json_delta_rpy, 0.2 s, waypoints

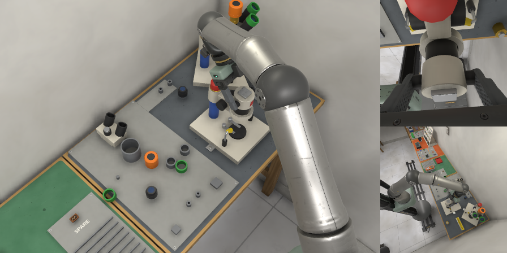R 487 -285 196, -58 0 -81, -1 -100 0, 80. Base. Camera 113 361 1118, 37 -42 -83, -74 -67 1

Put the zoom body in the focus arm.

{"arm": {"position": {"x": 1.3, "y": 0.6, "z": -1.0}, "rotation": {"roll": 0.3, "pitch": -0.1, "yaw": 0.0}, "grip": 0.63}, "base": {"forward": 0.0, "left": -0.3, "turn_left": 0.0}}
